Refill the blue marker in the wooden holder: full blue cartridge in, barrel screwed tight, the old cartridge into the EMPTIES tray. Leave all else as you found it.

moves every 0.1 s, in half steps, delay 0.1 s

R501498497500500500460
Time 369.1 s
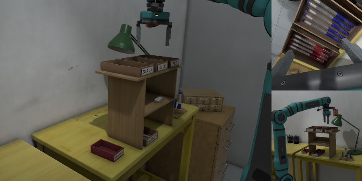C517 R515517479500600500401500487110

R521504511503512501460
R551512532505532502460
R586522558510556503462
R614530577512574504500
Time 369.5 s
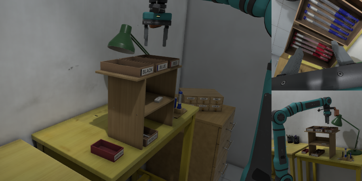C517 R521519483500600502400500501044

R632536590515584505500
R640540595515590507500
R638550596514596510500
R631564594511602511500
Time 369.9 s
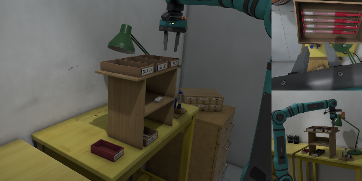C517 R542526498498599510412494547035

R613586590504606511500
R594610585498612511500
R566632574491612510500
R541650559485610506500
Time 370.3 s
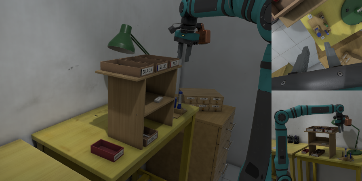C517 R558542512498599511454489588035

R519646544482600503500
R504634533481584501500
R497598520485560499500
R495556510491534499500
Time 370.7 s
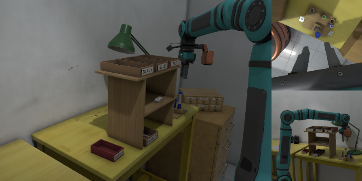C517 R560564519500600501502499600035

hold
R499504498
R499500498500502500500
hold
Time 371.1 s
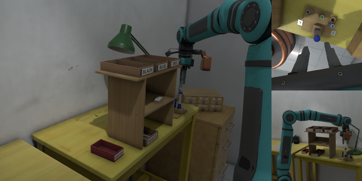C517 R559567519500600500509500600035

hold
R499510498500532500500
R499520498500562500500
R497532499500588500500
R497534499500598500500
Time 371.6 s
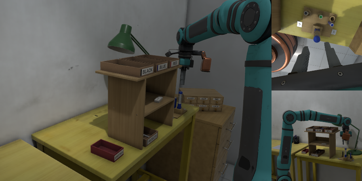C517 R559569520500600500528500596035

R497538499500602500500
R498544501500602500500
R497554499500592500500
R500562500500580500500
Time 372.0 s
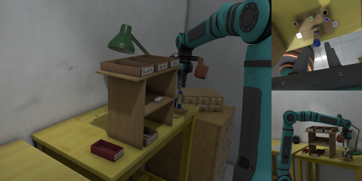C517 R559576520500600500575500567035

R499558498500560500500
R501544497500542500500
R501526497500524500500
hold
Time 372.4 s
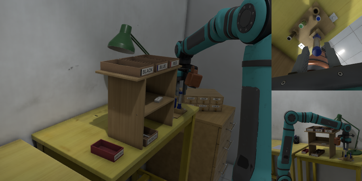C517 R559585520500600500592500539035

hold
hold
R499498498
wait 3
R500496496
hold
hold
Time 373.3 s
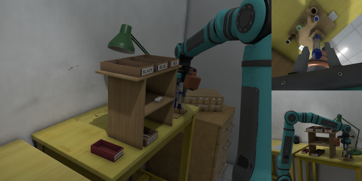C517 R559586520500600500593500536035

R499496498
hold
hold
R499496498500500500478
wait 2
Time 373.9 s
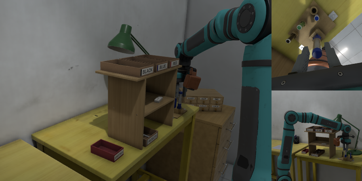C517 R558586520500600500593500536025

hold
hold
R502498499500500500493
R502498499500476500504
R502498499501432502500
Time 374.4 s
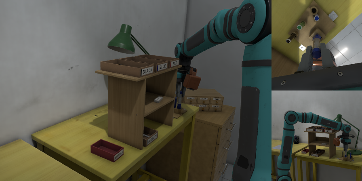C517 R558585520500600500593500536018

R499498498501388502500
R499498498503362501500
R499498498502352499500
R499498498503350501500
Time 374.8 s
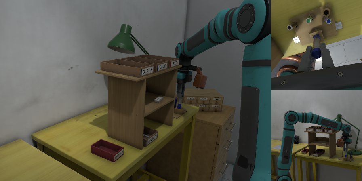C517 R559585520500600500558500581018

R499498498503350501500
R497498499501350502500
R497498499501348502500
R497498499501348502500
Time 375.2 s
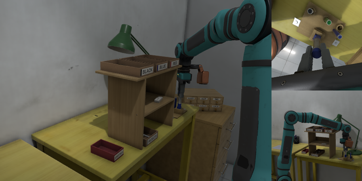C517 R559585520500600500469501595018

R499498496501348502500
R499498496501350502500
R499498496501350502500
R499498496501348502500
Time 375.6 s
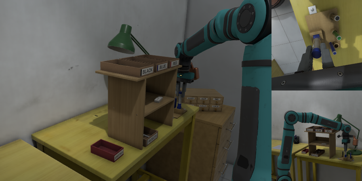C517 R559585520501600500409501541018

R499498496499348503500
R499498496499348503500
R499498496499348503500
R499498496498348501500
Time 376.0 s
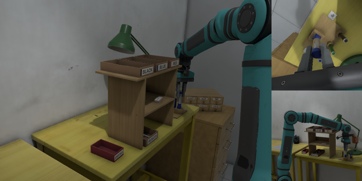C517 R559585520500600501409501459018

R499498496498348501500
R499498496498350501500
R501498497498350501500
R501498497498350501500
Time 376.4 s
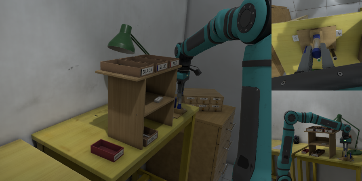C517 R558585520500600501469501405018

R501498497498374501500
R499498498498418501500
hold
hold
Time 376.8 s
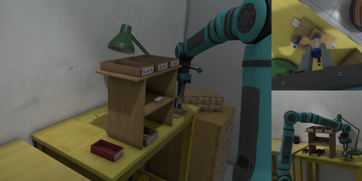C517 R559585520500600500522500402018

hold
R501498497500498500500
hold
hold
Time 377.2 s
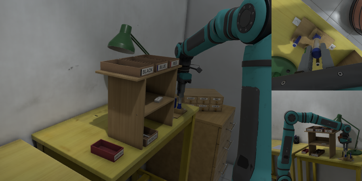C517 R559585520500600500526500403018

R499498498500546500510
R499498498500594500507
R499498498498630501500
R499496498498644501500
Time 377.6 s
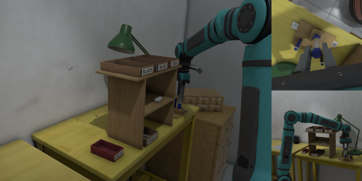C517 R558585520500600500488500401025

R501496497500650500500
R501496497499652498500
R501498497499652498500
R500498500500650500500
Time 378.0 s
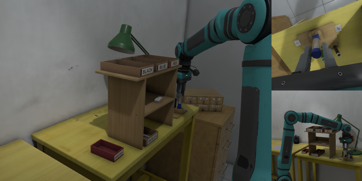C517 R559585519500600500418500442025

R500498500500650500500
R500496500500652500500
R499496498500652500500
R499496498499652498500
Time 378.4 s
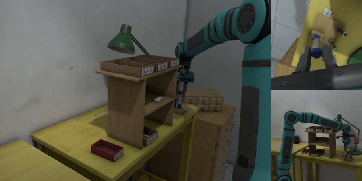C517 R559585520499600500401499511025

R499498498499650498500
R499498498499650498500
R500498500500652500500
R499498498500652500500
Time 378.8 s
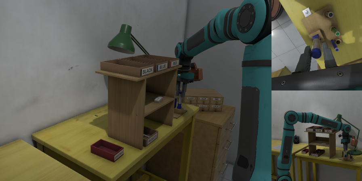C517 R558585520500600500451500587025

R499498498500652500500
R499496498498650501500
R502496499498650501500
R502496499498652501500
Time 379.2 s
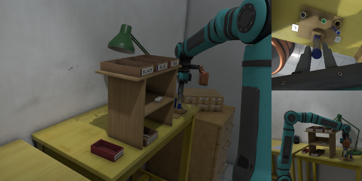C517 R558585520500600500522500598025

R502498499497652499500
R499498498499644498500
R499498498500604500500
R499498498500560500500
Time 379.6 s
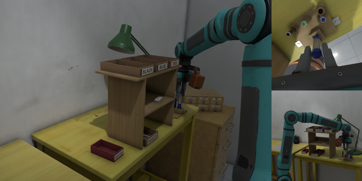C517 R558585520500600500589500545025

hold
hold
hold
hold
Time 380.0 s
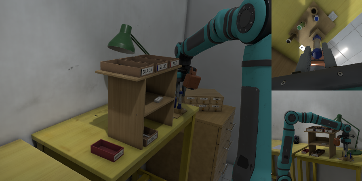C517 R558585520500600500594500535025

hold
R499498498500454500488
R499498498500406500500
R499496498500368500500
R501496497500354500500
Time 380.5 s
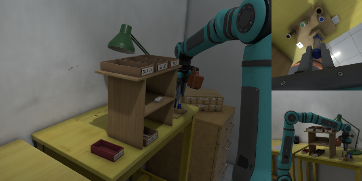C517 R558585520500600500573500568018

R501496497501350502493
R502498499503350501504
R500498500503350501500
R500498500502350499500
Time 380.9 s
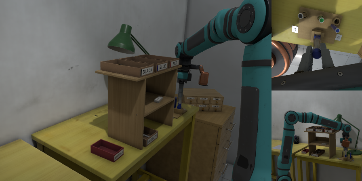C517 R559585520500600499500501600018

R500498500502348499500
R499498498503348501500
R499496498503348501500
R499496498503348501500
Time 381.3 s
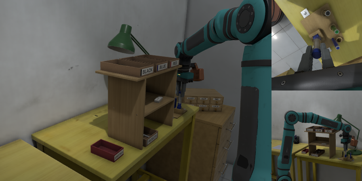C517 R559585520500600499425501567018

R499496498503350501500
R499496498501350504500
R499496498501350504500
R499498498501348504500
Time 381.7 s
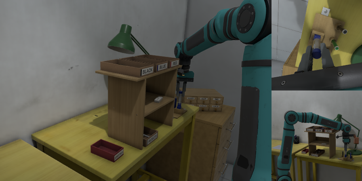C517 R559585520501600500401501490018

R499498498501348502500
R497498499501348502500
R497496499501348502500
R498496501499348503500
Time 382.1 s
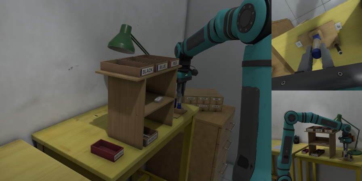C517 R559585520501600500433501425018

R499496498499348503500
R499498498499356503500
R499498498501396502500
R499498498499440503500
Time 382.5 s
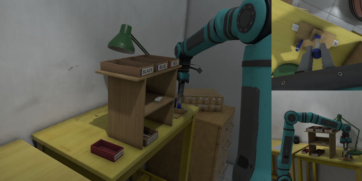C517 R559585520501600501515500401018

hold
hold
hold
hold
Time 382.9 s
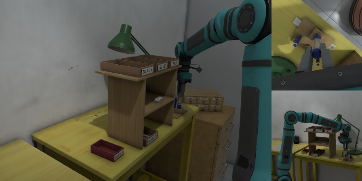C517 R559585520500600500526500403018

hold
R499498498500548500510
R499498498500594500507
R499498498500632500500
R499496498501644502500
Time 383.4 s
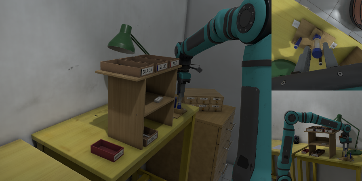C517 R558585520500600500497500400025

R499496498501650502500
R501496497500650500500
R501498497500652500500
R499498498500650500500
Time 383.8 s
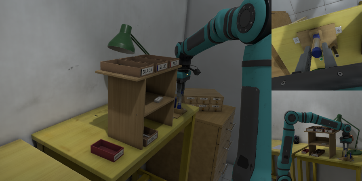C517 R558585520500600500432500426025

R499498498500652500500
R499498498500652500500
R499498498500652500500
R499498498500650500500
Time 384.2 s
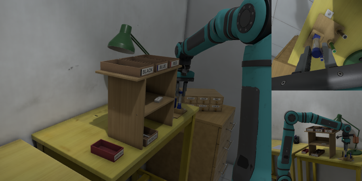C517 R558585520500600500401500512025

R499496498499650498500
R501496497497650499500
R502498499497652499500
R502498499500652500500
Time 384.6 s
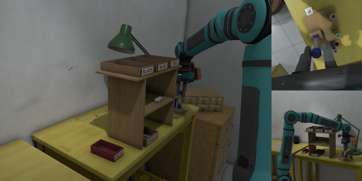C517 R558585520500600500442500581025

R500498500500652500500
R499498498500652500500
R499498498500650500500
R499498498498650501500
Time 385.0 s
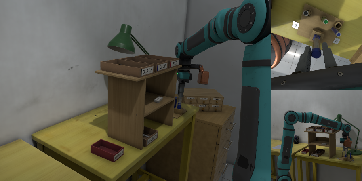C517 R558585520500600500522500598025

R499498498498650501500
R499498498498644501500
R501498497500606500500
R501496497500560500500
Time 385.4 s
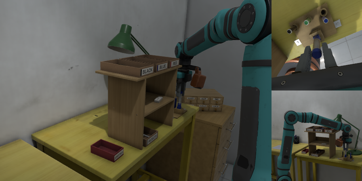C517 R558585520500600500586500551025

hold
hold
hold
hold
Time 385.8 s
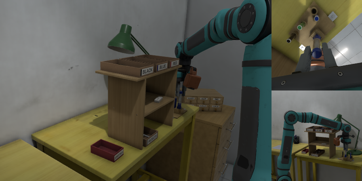C517 R558585520500600500593500536025

R500498500500454500488
R500498500500408500500
R499498498500370500500
R499498498500356500500
